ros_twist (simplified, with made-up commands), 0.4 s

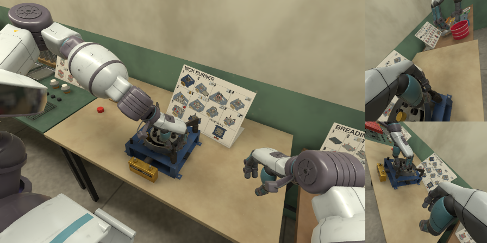R 504 -428 241, -1 -1 -100, 82 58 -1, 36, tips 21 30 153, 34 86 154, 9 87 154. L 548 -119 177, 5 1 -100, -70 71 -3, 5, tips 22 -45 153, 33 -71 154, 9 -69 154. Base. Camera 102 -351 768, 67 30 -68, 46 -88 6

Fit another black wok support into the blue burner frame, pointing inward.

right_twist: {linear: {x: 0.000, y: 0.000, z: 0.000}, angular: {x: 0.00, y: 0.00, z: 0.00}}
right_gripper: {position: 0.036}
right_thumb: {thumb_x: 0.000, thumb_y: 0.000, thumb_z: 0.000}
right_index: {index_x: 0.000, index_y: 0.000, index_z: 0.000}
right_middle: {middle_x: 0.000, middle_y: 0.000, middle_z: 0.000}
left_twist: {linear: {x: -0.001, y: -0.001, z: -0.024}, angular: {x: 0.00, y: 0.00, z: 0.00}}
left_gripper: {position: 0.000}
left_thumb: {thumb_x: 0.000, thumb_y: 0.000, thumb_z: 0.000}
left_index: {index_x: 0.000, index_y: 0.000, index_z: 0.000}
left_middle: {middle_x: 0.000, middle_y: 0.000, middle_z: 0.000}
cmd_vel: {linear: {x: 0.000, y: 0.000}, angular: {z: 0.000}}
